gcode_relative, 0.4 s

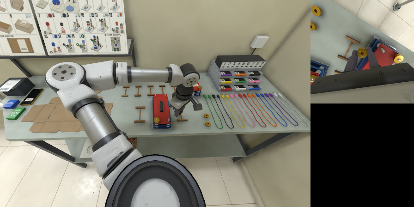R 587 -117 101, 0 -1 -100, -70 72 0, 27. Base. Head 0 50. Camera 247 0 576, 64 0 -77, 0 -100 0

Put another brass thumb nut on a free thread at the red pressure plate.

G91 G1 X-25.3 Y43.6 Z11.7 A0.2 B-0.2 C27.5 S17.2
